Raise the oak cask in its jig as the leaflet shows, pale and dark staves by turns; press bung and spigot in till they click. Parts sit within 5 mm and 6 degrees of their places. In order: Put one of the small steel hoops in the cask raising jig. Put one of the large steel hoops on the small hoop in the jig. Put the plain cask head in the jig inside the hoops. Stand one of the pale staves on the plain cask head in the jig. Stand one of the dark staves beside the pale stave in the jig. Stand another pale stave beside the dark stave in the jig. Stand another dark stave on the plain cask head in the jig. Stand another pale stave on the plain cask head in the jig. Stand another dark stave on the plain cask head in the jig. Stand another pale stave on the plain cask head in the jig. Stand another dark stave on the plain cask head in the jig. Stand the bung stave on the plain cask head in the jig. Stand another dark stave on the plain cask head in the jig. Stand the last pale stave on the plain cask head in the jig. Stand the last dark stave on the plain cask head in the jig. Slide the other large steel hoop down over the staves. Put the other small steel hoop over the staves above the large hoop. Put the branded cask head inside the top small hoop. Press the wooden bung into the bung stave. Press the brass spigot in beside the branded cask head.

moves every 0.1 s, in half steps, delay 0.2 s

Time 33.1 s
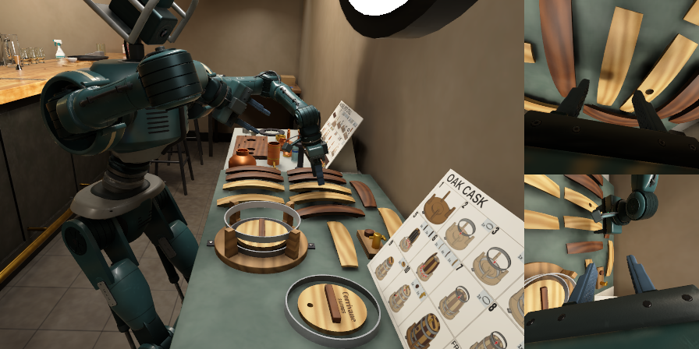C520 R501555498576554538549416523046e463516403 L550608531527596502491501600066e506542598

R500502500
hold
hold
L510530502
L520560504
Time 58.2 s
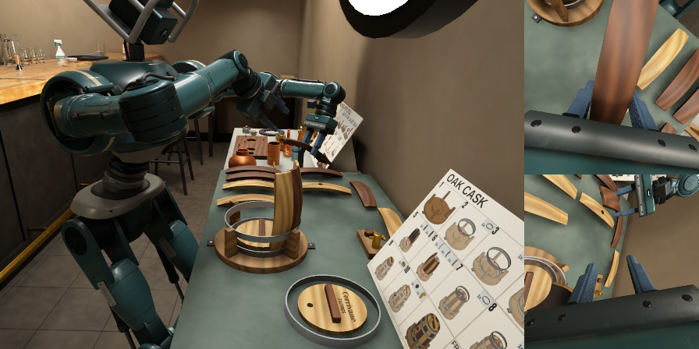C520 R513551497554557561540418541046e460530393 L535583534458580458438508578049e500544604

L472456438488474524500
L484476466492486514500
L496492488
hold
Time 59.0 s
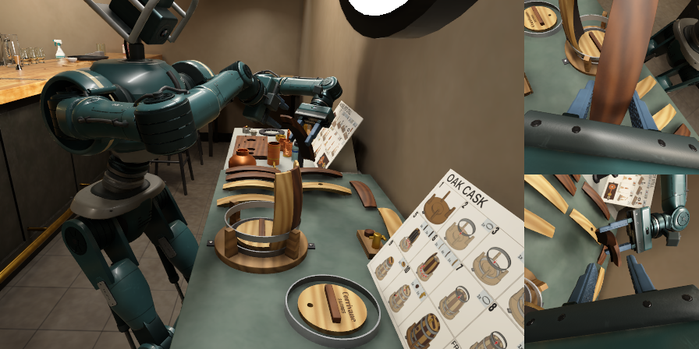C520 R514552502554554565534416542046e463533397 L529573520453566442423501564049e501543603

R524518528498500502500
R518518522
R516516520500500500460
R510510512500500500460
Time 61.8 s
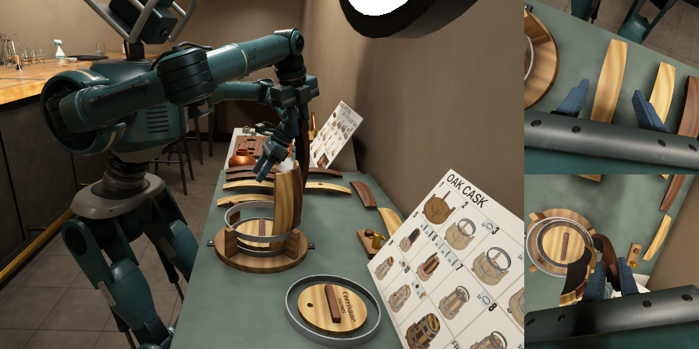C520 R526556478523596514583473549020e468516411 L496607523450587493487501599066e504550599

hold
R486518486498500502500 L504522502
R472540474 L506546502
R478558476 L504556500
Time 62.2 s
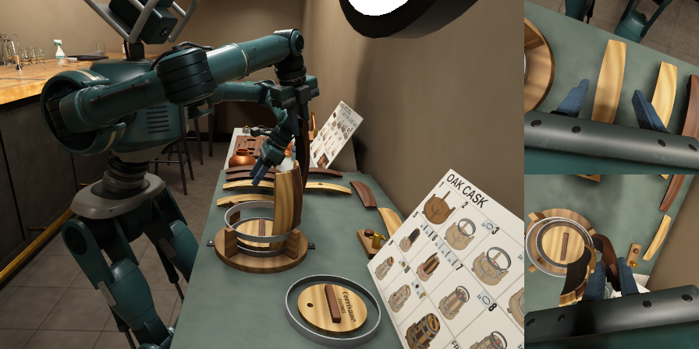C520 R525557478523596514583473550020e468516410 L495608523451587493487501599066e504550599

R488566486e494522478 L500554500
R494564494e498522486 L494546500
R496556496 L488538500
R496544496 L484532498
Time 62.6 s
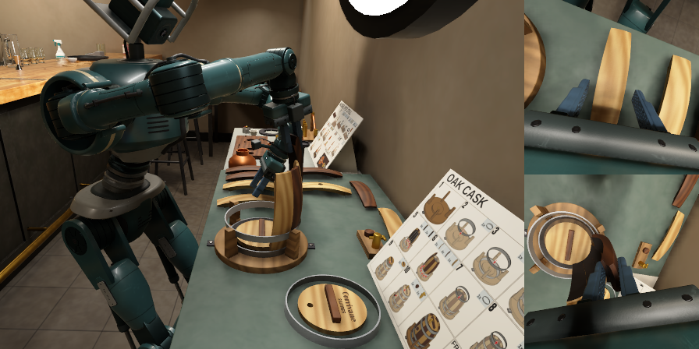C520 R521570473522597513583474550020e466522404 L496620523451587493487501599066e505555598

R498536498 L484528498
R500522498 L488520498
R500512498500502500516 L494510500500500500460
L498504500500500500460
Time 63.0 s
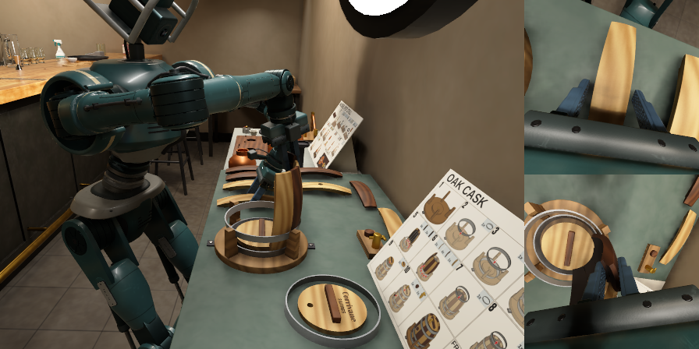C520 R520579473522597513583474550020e466526403 L493626523451587493487501599066e505557597

L500500500500500500460
L500500500500500500460
L500500500500500500490
L500500500500500500490
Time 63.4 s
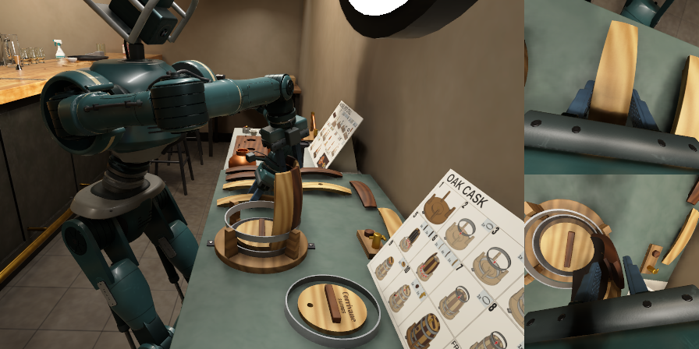C520 R521580473522597513583474549036e466526403 L492627523451587493487501599050e505557597

R500494500 L502492500500500500490
R492462496 L502460500
R484428492502496498510 L504422498498496502500
R484416496512484490500 L514402488490480512500
R490420506524470482500 L528396480482464522500e478466532
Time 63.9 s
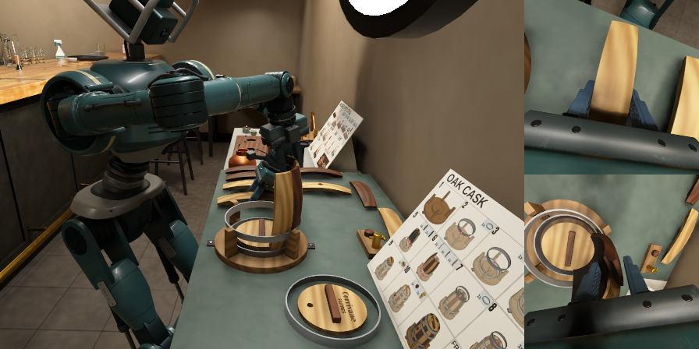C520 R519572472523596514583473550041e465522401 L493619523451587492486501599049e504554599

R498434512532460476500 L540408474476454530500e476472530
R500442516536454472500 L546416470472450532500
R500446518536454472500 L550422470472448532500
R498444518538452472500 L552422470472446532500
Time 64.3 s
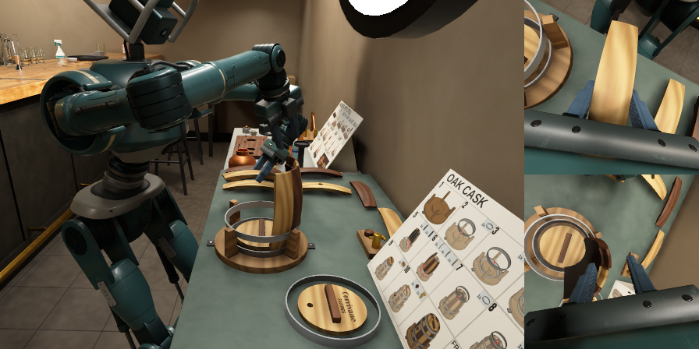C520 R518556474530585542560448561046e458526391 L501598518442572460454512588049e498549605

R498446522538452470500 L552420470472446534500
R500454524536456472500 L554420470472446534500
R504474536528464478500 L556420472472446532500
R506496544520476486500 L556422476472448530500
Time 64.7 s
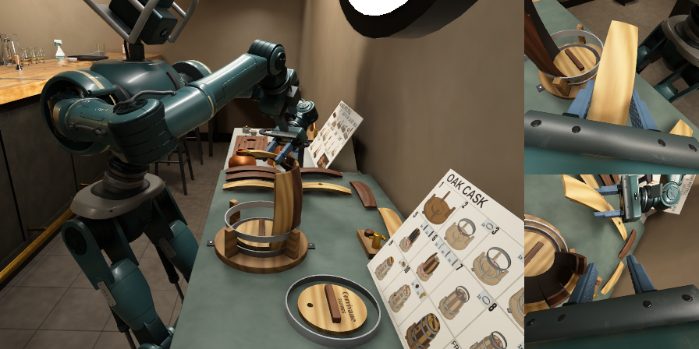C520 R517546478527565571529425559046e456539387 L511582512449549429424513564049e492547611

R504504532510488492500 L548434480476456526500
L538448484482466522500
L520470492490482512500
hold
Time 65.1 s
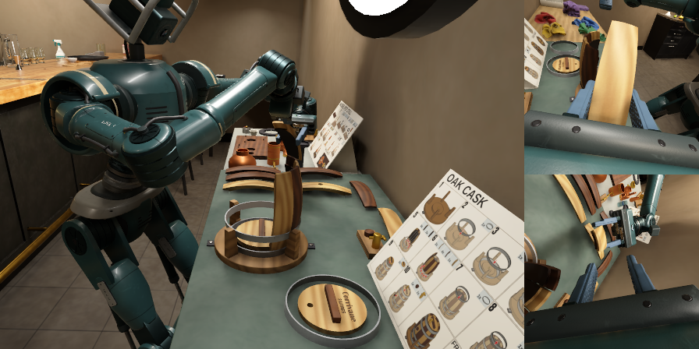C520 R518544485521554582512416552046e459545390 L523565507473522406404502528049e488546614

L500498500
L500500500500500500500
R502500502
R506510520
R510522542
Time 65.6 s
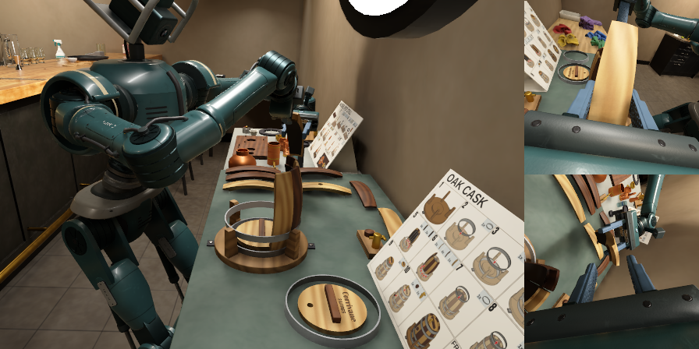C520 R518544485521554582513416552046e459544390 L524564507476520405403501525049e487545614

R512526546
R512522538500502500500
R508520530e512496514
R506518526500500500460e508498510
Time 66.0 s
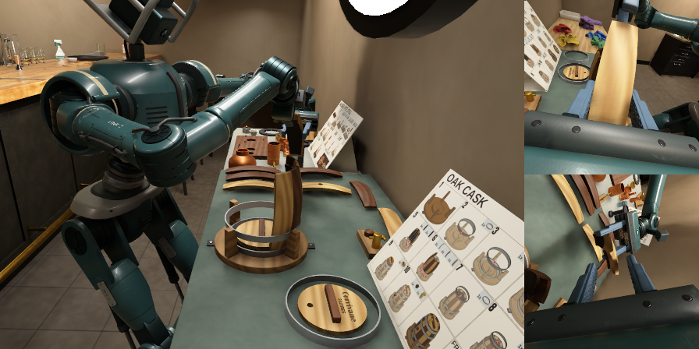C520 R520549493521554582513416552046e463546395 L524564507475520405403501525049e487545614

R504510516500500500460e506502508
R502504506500500500460
hold
hold
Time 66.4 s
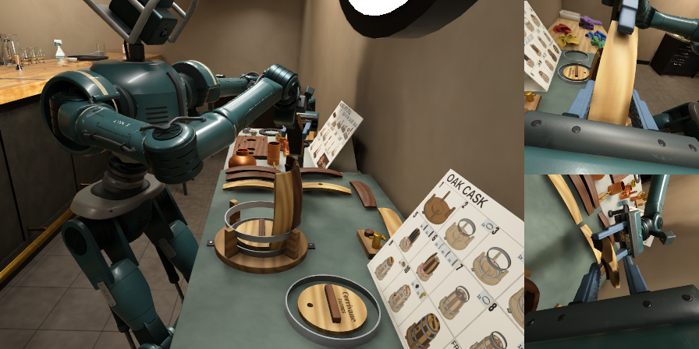C520 R521552497521554582513416552026e464546397 L524564507475520405403501525049e487545614

hold
L498500500500500500517
hold
hold
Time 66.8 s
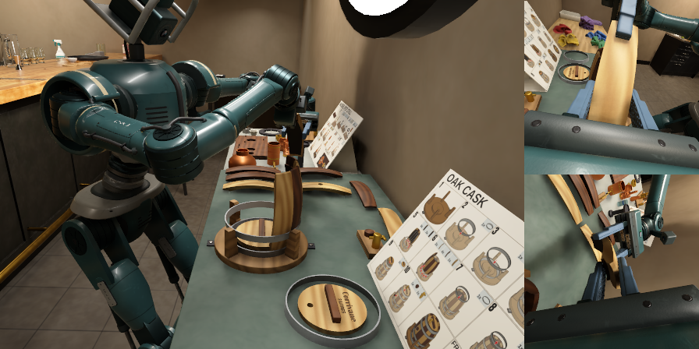C520 R521552497521554582513416552020e464546397 L524564507476520405403501525051e487545614

hold
L502500502
L504498514
L508494530
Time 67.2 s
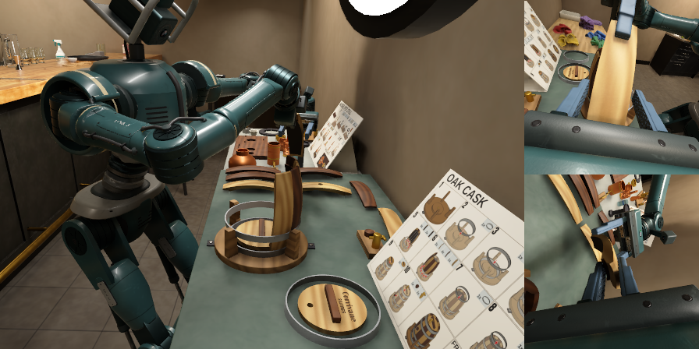C520 R521552497521554581513416552020e464545397 L524564507476520405403501525066e487545614

L510492538e480502510
L512492540e480504510
R500498500498502502500 L514496544502502498500e482498508
R498500496482506506500 L520508568512508486500e486490508
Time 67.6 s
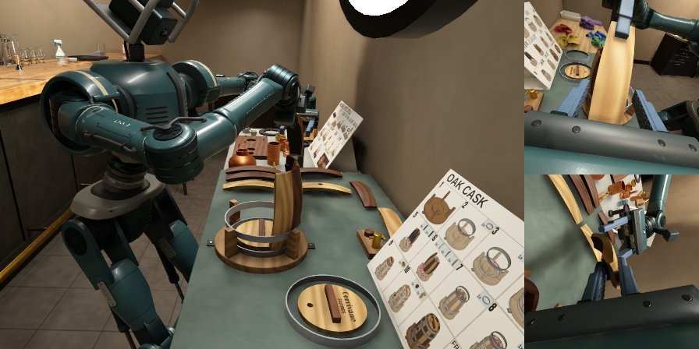C520 R521552497521554581513416552020e464546397 L526563515476520405403501525066e484545617

R496506492466510512500 L526526590524516472500e492490504
R492508488454516516500 L530544592532522460500
R488510482448518520500 L530560586538528452500e506504494
R484512474448520522500e508454524 L530564580542530450500e508512494
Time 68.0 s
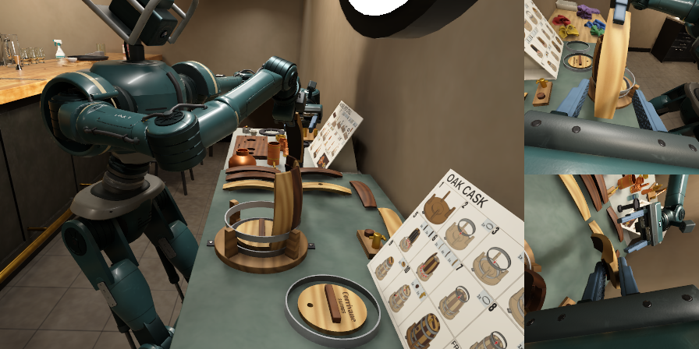C520 R521553496521569569522428566020e466533401 L530566530472536411406511534066e482544618

R480512468450520522500e508430542 L532564582542530450500e508510498
R482512468458518520500e500430536 L534566586544532452500
R482510472470514514500 L534562588544536454500
R490506482484508508500 L534560588544540460500
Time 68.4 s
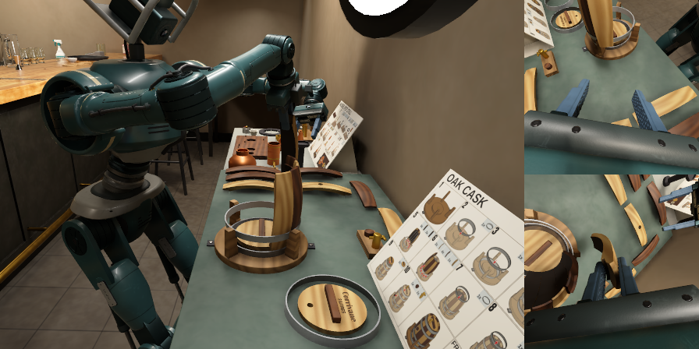C520 R517555490517593534541462583020e468518410 L537580548475571434424528559066e483545617

L534558588546544468500
L532556586548546474500
L534554586548548476500
L534554588548550478500
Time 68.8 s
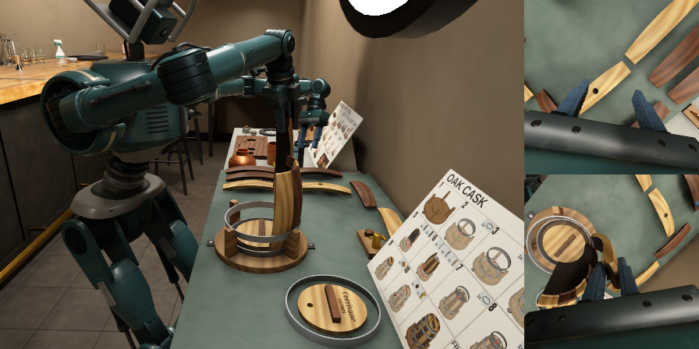C520 R516556487513596523548474584020e468516412 L545595570483595474459517589066e486548615

L532550584546548480500
L530542572542542482500
L524530552532530486500
R500500500 L512518526516516492500
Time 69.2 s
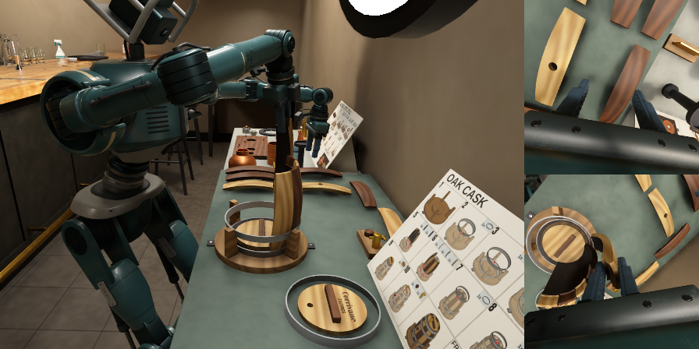C520 R516556487513596523547474584020e468516412 L552605588496599513492487599066e486550614

L504506508
hold
L500500498500500500500
R498504496 L502506498
